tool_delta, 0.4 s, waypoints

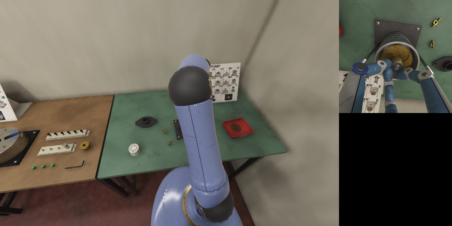R 140 543 522, 0 100 1, -97 0 26, 16, tips 0 -17 145, -7 14 136, -9 -12 136. Base. Head -9 49. Camera 1617, 0 75 66, 100 0 0

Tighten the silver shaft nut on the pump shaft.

R502500501500500525484t500520491i498481496m516507497 B500500500
